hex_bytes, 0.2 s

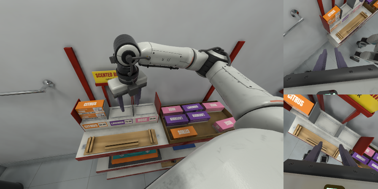R -56 331 301, -6 98 17, 85 -3 52, 65. L -449 213 98, 19 90 38, 90 0 -44, 30. Base. Head -30 41. Camera 567, 0 66 75, 100 0 0

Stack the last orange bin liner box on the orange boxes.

69A9EE7DE78F731BD57E0800800800800800800C3C800800800800800
